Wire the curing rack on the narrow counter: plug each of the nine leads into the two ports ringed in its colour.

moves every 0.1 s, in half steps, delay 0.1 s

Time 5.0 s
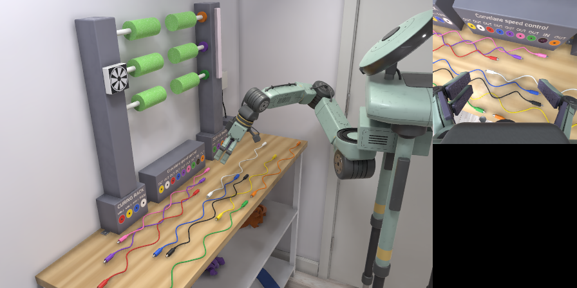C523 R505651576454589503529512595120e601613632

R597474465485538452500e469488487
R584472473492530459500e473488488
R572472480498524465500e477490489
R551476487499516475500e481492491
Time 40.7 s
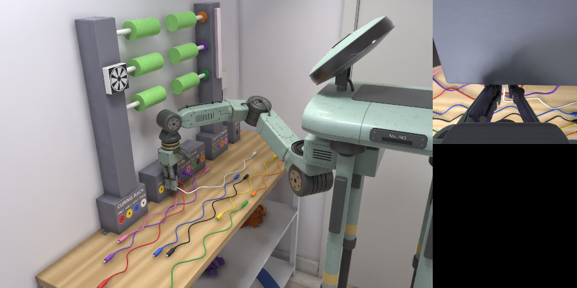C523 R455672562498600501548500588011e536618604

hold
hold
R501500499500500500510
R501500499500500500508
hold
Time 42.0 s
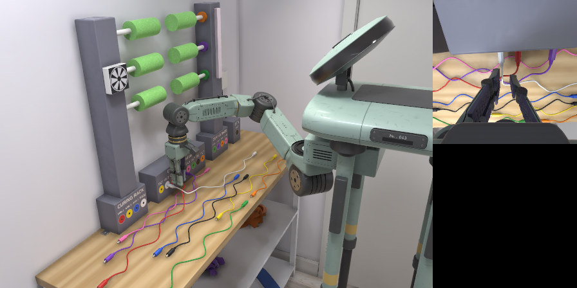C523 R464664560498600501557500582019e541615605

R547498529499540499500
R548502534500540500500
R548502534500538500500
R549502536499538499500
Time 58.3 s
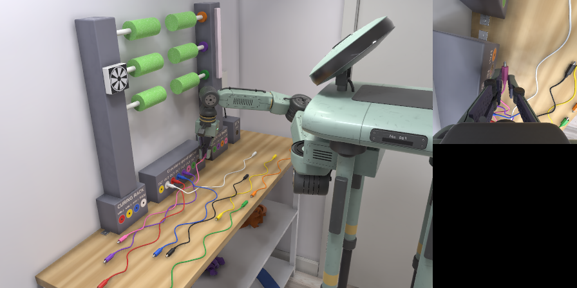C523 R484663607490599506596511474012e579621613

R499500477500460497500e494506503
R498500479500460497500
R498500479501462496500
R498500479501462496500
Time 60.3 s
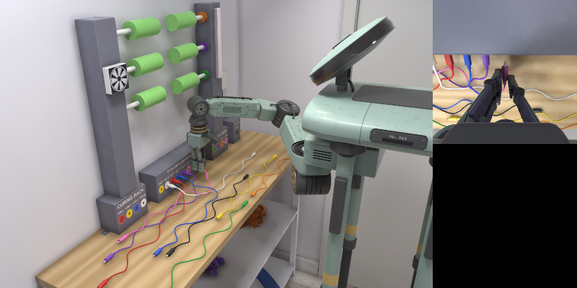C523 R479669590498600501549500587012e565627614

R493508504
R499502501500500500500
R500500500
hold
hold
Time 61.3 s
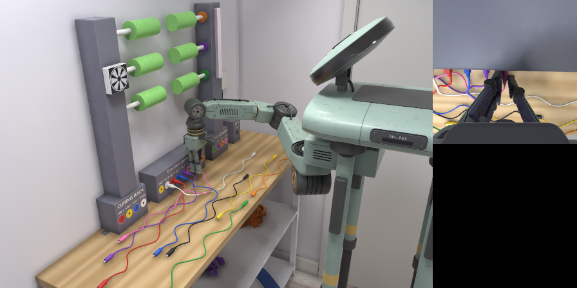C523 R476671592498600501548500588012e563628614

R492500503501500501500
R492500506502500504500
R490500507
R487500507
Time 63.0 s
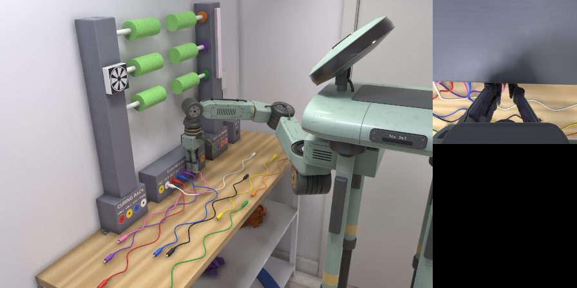C523 R473671593498600501547500588012e561628614

R501500499500500500508
hold
hold
R507492496
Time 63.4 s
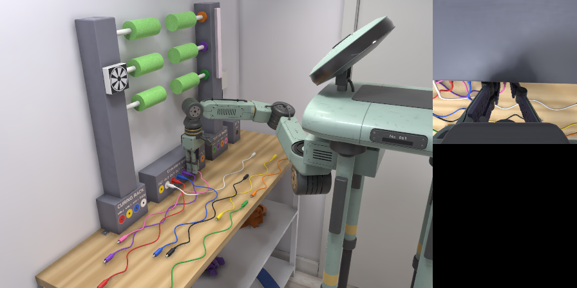C523 R473671593498600501547500588020e561628614

R518478490
R526464478500494500500
R529458464500484500500
R516464446503472500500e496478493
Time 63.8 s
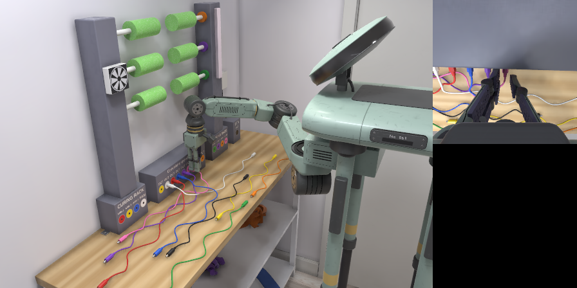C523 R477667591497600501546500589020e563626614

R491480431503466500500e467482491
R468494420503462500500e442488489
R457502415503462500500e429492485
R454502415503462500500e420494479
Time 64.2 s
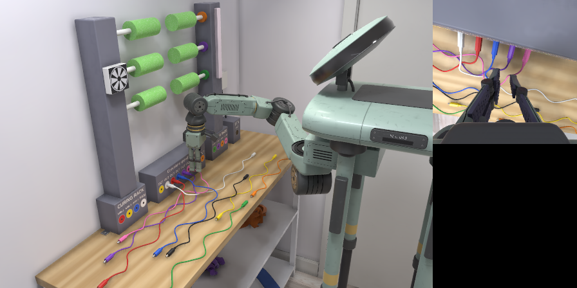C523 R476662578497600503525498597020e558623613

R453502413503462500500e420496476
R451502415501462501500e422494472
R450502416503462503500
R449500418503462503500
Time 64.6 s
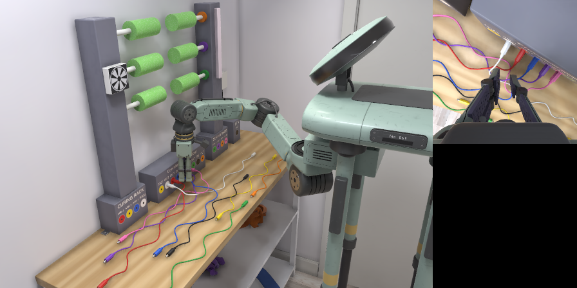C523 R466663560496600504498496600020e542622608

R449502418504462501500
R447502416503462500500e423496454
R447502419501462501500e428496451
R446500418503462503500e429498447
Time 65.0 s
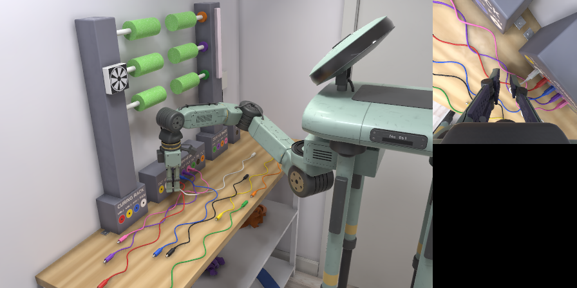C523 R456663543494600505472493596020e525621599

R444502419503462503500e431502442
R441502419503462503500e432502438
R441502419503462503500e436502434
R442502422503462503500e440504432
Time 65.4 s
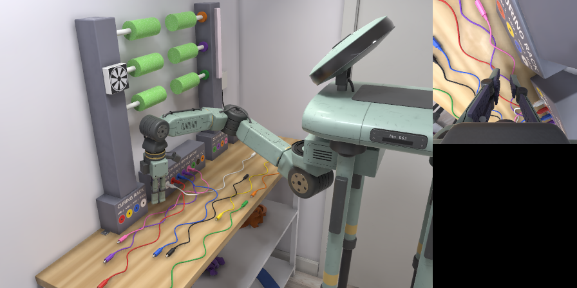C523 R444663526492600505447491584020e510621587

R439502422503462503500e442508428
R442506428503462503500e447506428
R445514436503462503500e457512437
R452524452503466503500e465514447
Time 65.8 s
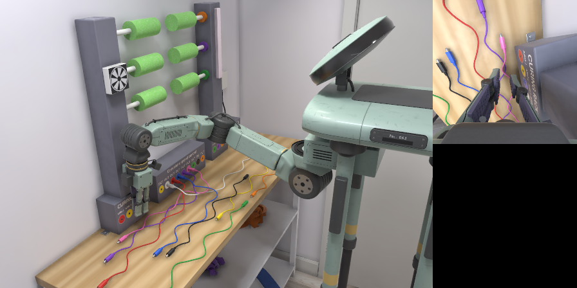C523 R432664511490599505427489567020e499622572

R464534468501474501500
R478532485501484501500
R490524496
R497512500
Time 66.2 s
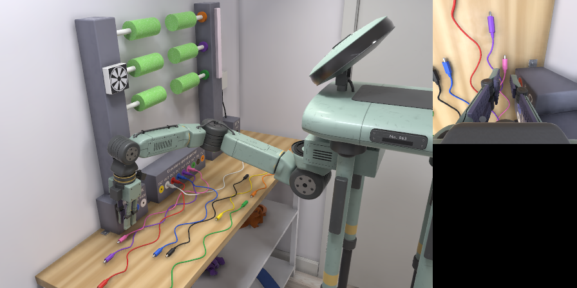C523 R425670503489599505415488551020e493626564

hold
hold
hold
R497516500
R494530500
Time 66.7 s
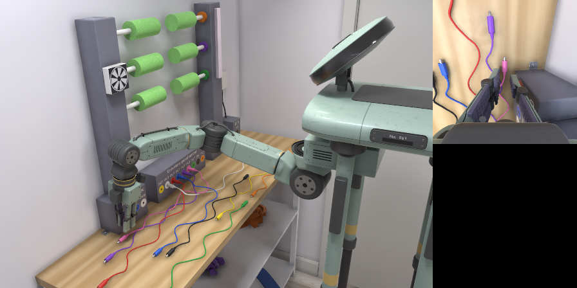C523 R424671503488599505415487551020e493627564

R494540500
R496538502
R496530502e500512506
R496520502e500504503
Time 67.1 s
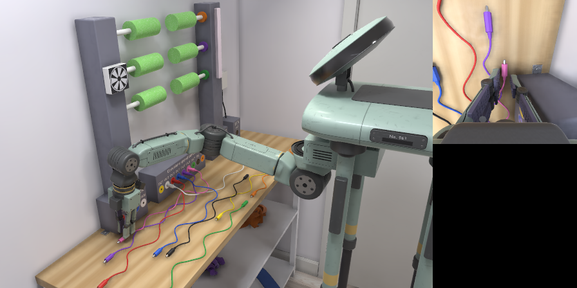C523 R423678503488599505415487551020e492631565

R499510501
R500506500
hold
R500502500500502500480
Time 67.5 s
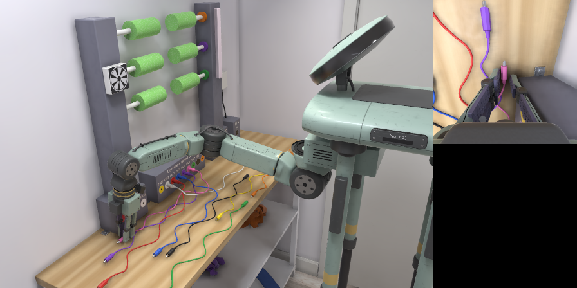C523 R423681503488599505415487551020e492631565

hold
hold
hold
hold
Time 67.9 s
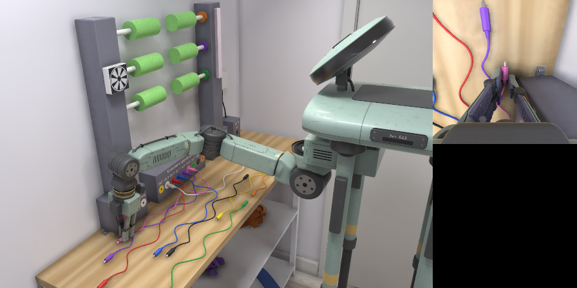C523 R423681503488599505415487552012e492631565

hold
hold
hold
hold
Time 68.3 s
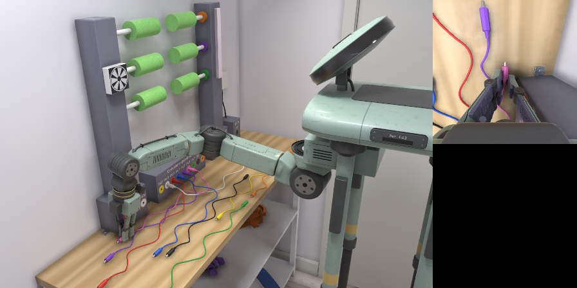C523 R423681503488599505415487552011e492631565

R511484494
R524464490
R546438489499506499500
R565426496499514499500e526454522
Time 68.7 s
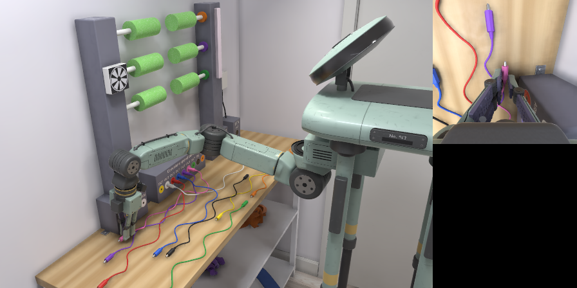C523 R425678502488599505415487552011e493630566

R580428518497520500500
R587440542497522497500
R584464566496524496500
R573484577497524497500e563488576
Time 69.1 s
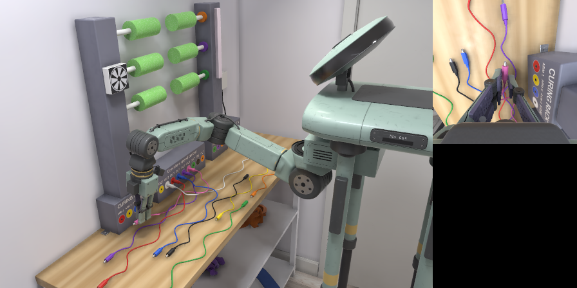C523 R440664505488599505422488562011e500622574

R563496585497524497500e567498578
R562498589497524497500e573500575
R562502589497524497500e574506570
R560502588497524497500e577506565
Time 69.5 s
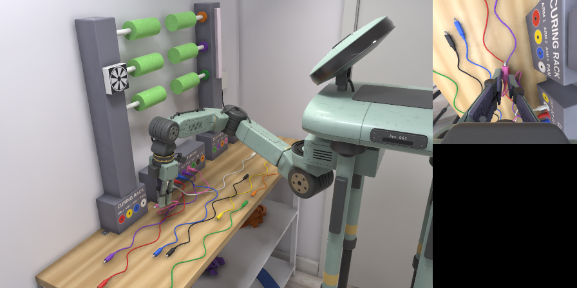C523 R454662522490599504433490574011e513621590

R557500588497524497500e579508559
R557500591497524497500e585510556
R556502589499524499500
R556502589499524499500e590510545
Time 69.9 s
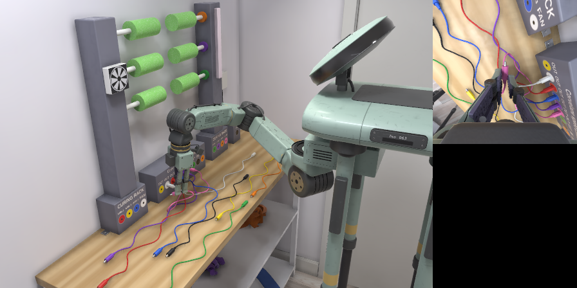C523 R466662540491600503447492584011e530623603

R553500589499524499500e603486534
R553500592497524497500e608482529
R555500591497524497500e601496524
R553500589497522497500e591512520
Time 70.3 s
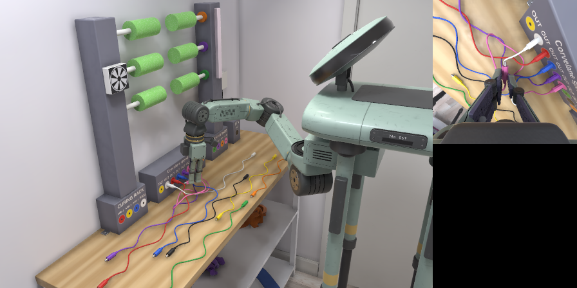C523 R477662558492600503462494592011e551622611

R552500591499524499500
R550500592499524499500e594500506
R549500591499524499500e595484496
R549500594499524499500e588488492
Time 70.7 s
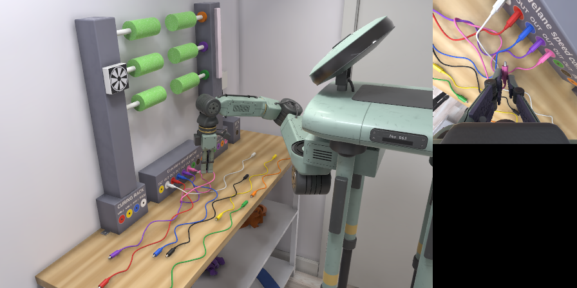C523 R487662576493600502477496597011e570625614

R549500594499522499500e576506495
R547502592499522499500e565514496
R546500591499524499500e558514494
R546500594499524499500e554506490
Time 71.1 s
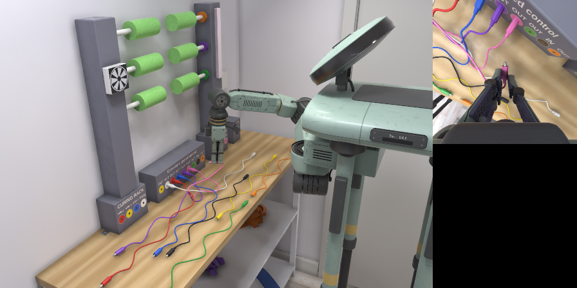C523 R497662596494600501493498600011e586625613

R545500595499524499500e553482482
R546500597499524499500e548476479
R545500595499524499500e536490485
R543500597499522499500e527504492
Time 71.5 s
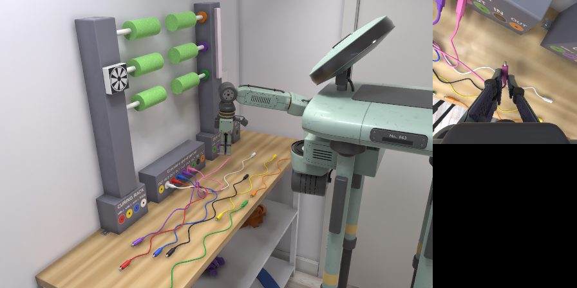C523 R506662615495600500511500599011e597623610

R542500598499522499500e518504495
R542500595499524499500e510504498
R540500594499524499500e506506500
R536500595500524500500e499504501
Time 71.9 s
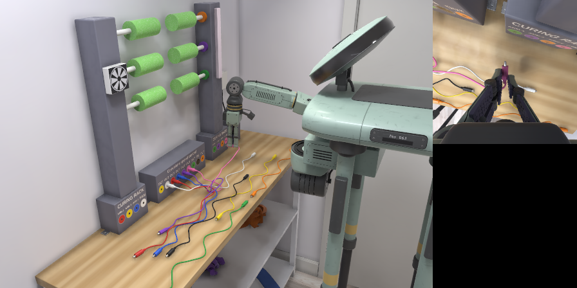C523 R515662634496600498527503596011e601624609

R526510594500524500500e485504507
R512520586499522499500e476510510
R492532567499518499500e466514515
R480538550500512500500
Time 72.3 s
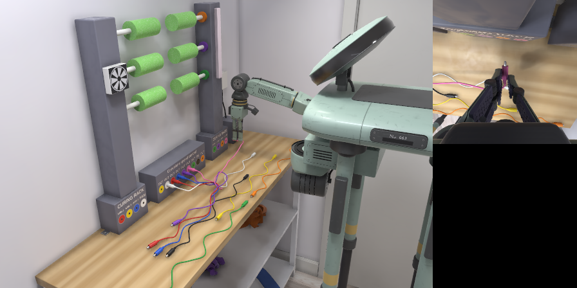C523 R521664653496600497542504590011e599626610

R478534529503506500500
R483520512503502500500
R492508503
hold
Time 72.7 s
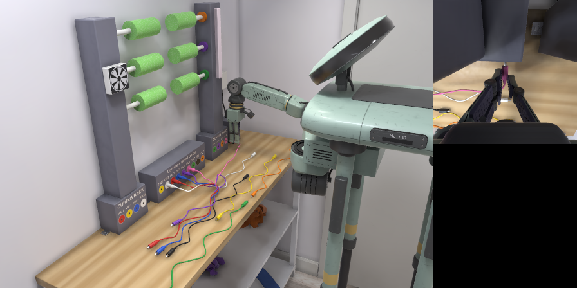C523 R517670661496600498548504588011e593629613

hold
R499500499
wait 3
R497500500
hold
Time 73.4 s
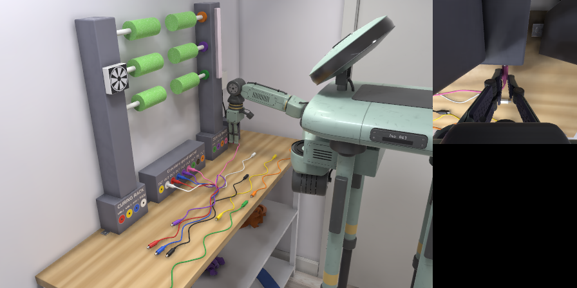C523 R517671661496600498548504588011e593629613

hold
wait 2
R497498503
R493498504
R490498504
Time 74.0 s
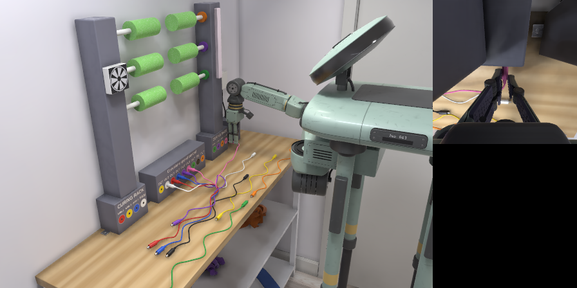C523 R516671661496600498548504588011e592629613

R490498504
R492498506501500501500
R492500506
R492502506
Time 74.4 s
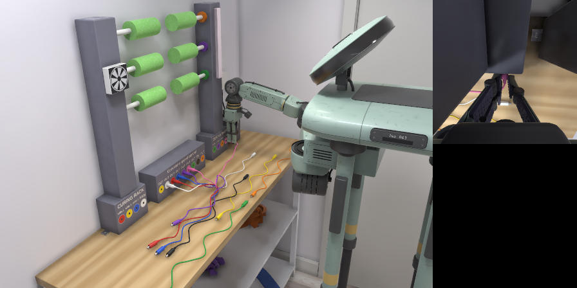C523 R515670662496600498548504588011e590629613

R489502506502500504500
R490502507
R487502507
R486500509503500503500
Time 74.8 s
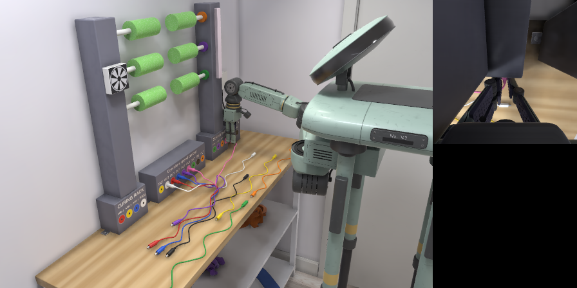C523 R513670662494600498548505588011e589630614

R486502509
hold
R487504507
R497508503
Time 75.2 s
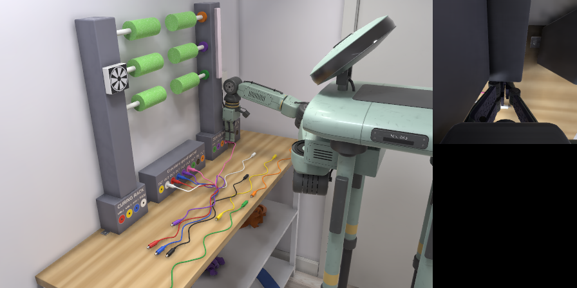C523 R512669663494600499547504588000e588629614

hold
R499508501
hold
hold
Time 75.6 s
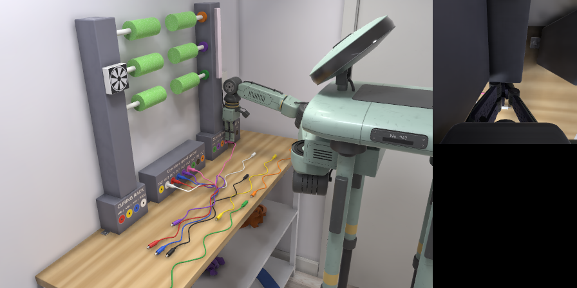C523 R512670663493600499547504588000e588630614

R499502501
hold
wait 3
R503498500500500500514
R506496497
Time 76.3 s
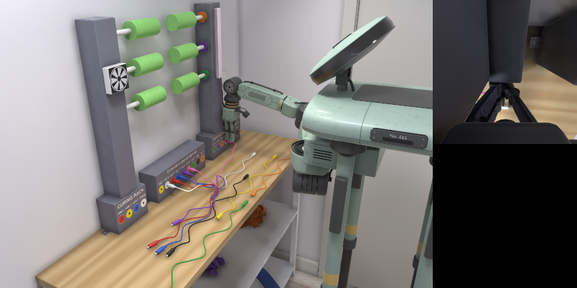C523 R512670663493600499547504588000e588630614

hold
hold
hold
hold
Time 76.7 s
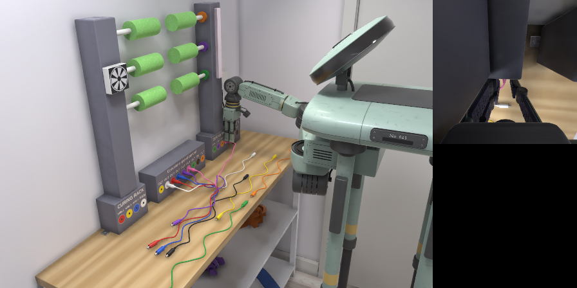C523 R512669663493600499547504588020e589629614

hold
hold
R503500500
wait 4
R501498499
R511486494
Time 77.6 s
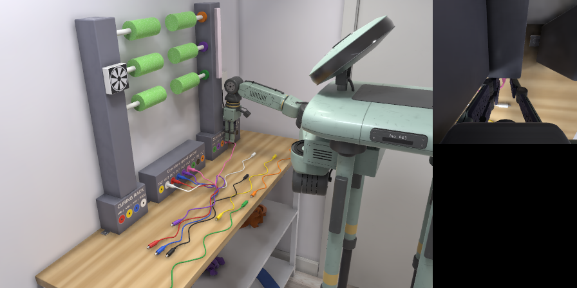C523 R513669663493600499547504588020e589629614

R522472485500498500500
R529460470500492500500
R524460451500484500500
R503472428501478499500e529482487
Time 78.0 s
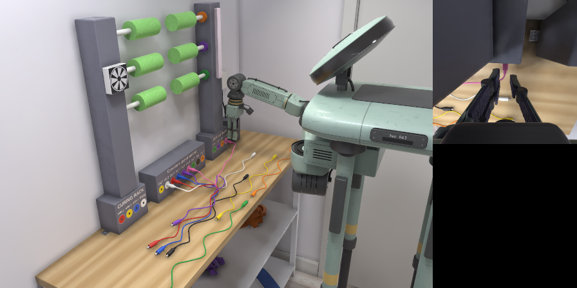C523 R516664660493600499546504589020e593628612

R479488411501474499500e515488493
R462498398499472499500e506494497
R456504395499472499500e496498502
R454506392499474499500e486498503
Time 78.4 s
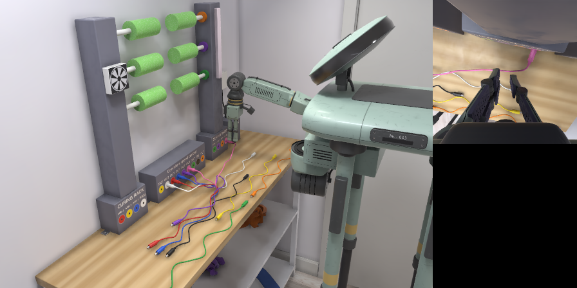C523 R514660643494600499530503596020e598625610

R451504389500472500500e479498505
R454504392500472500500e475496506
R455504394500472500500e466492506
R453504389499472499500e459494508
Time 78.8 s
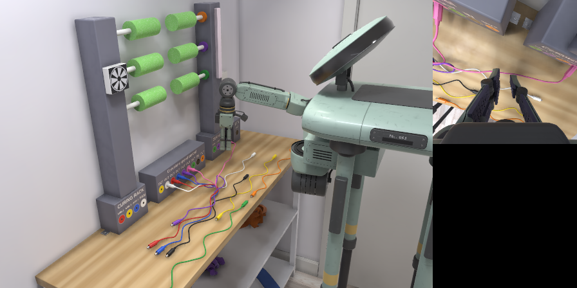C523 R505661621495600499511501599020e595624611

R454504392499474499500e451494508
R454504392499474499500e445492508
R455504394500474500500e439490506
R455504394500472500500e434488503
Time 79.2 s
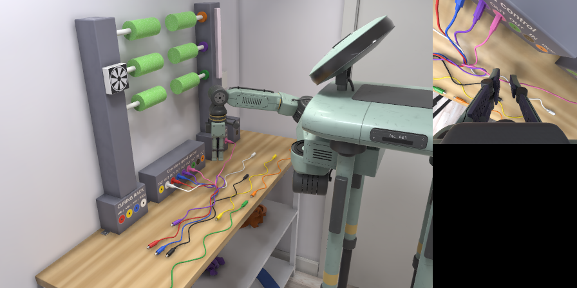C523 R495662599496600499491501600020e585622613

R453504389500472500500e425488500
R453504389500472500500e418486496
R454504392500474500500e415484491
R455504394499474499500e411486487
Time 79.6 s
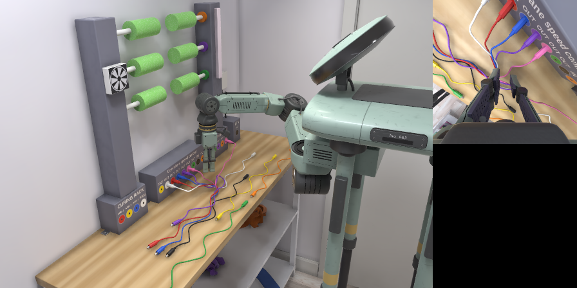C523 R486663576497600499472500596020e569619612

R455504391499472499500e405488481
R453504389500472500500e403486474
R455504394500474500500e406488468
R455504394500472500500e401490461
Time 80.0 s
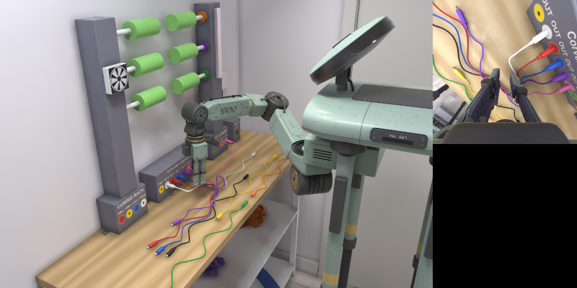C523 R477664554498600499454500589020e550616608

R455506396500472500500e404492456
R458512402500472500500e403518460
R465520417499476501500e411540465
R473532438499480501500
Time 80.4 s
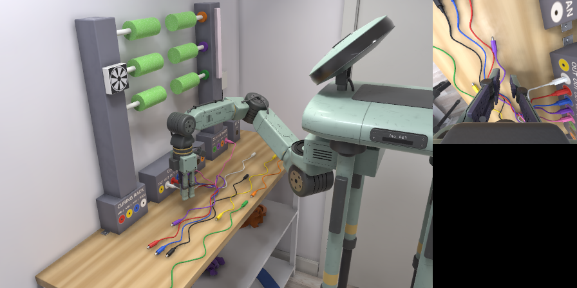C523 R468665533499600499438500579020e530615599

R484536462500484500500
R492528482
R498518496
R499508501
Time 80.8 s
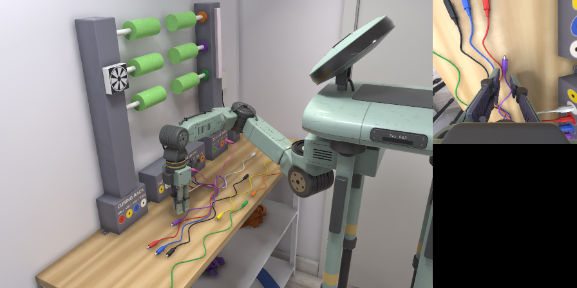C523 R464672524500600499429500571020e520621595

hold
hold
hold
R500512497
R497526494
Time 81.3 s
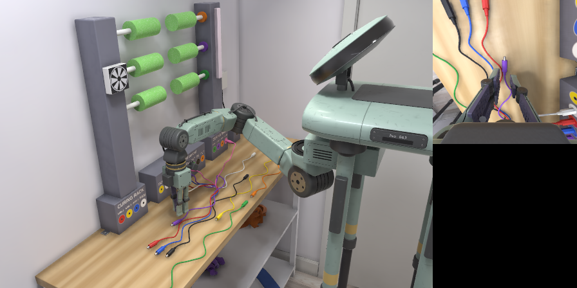C523 R464673524499600499430500571020e520622596

R497536494
R497536497
R500530500
R500520500
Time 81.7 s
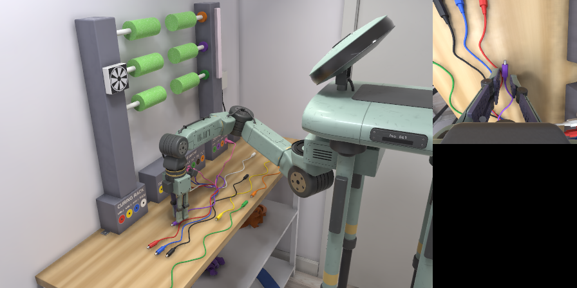C523 R464679523499600499430500571020e518625596

R500512500
hold
R500502500
R500502500500500500480
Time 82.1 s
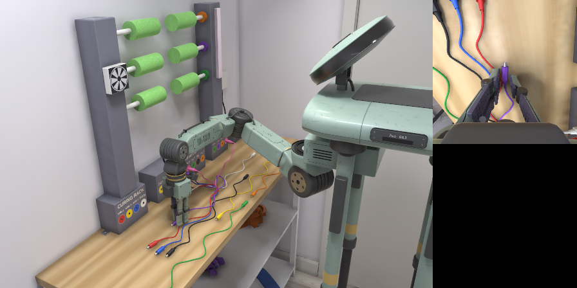C523 R464682523499600499430500571020e518627596

hold
hold
hold
hold
